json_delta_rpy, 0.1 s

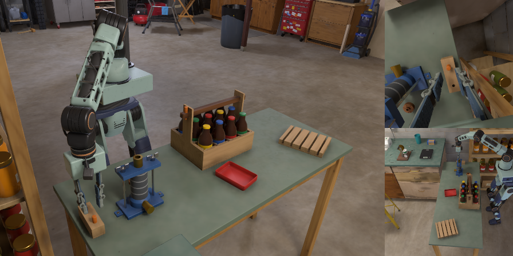R 517 -410 110, 1 0 -100, -13 -99 0, 34. Base. Camera 1206 -728 779, -60 64 -49, 71 70 5

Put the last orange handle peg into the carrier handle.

{"arm": {"position": {"x": 0.0, "y": 0.0, "z": -6.5}}}
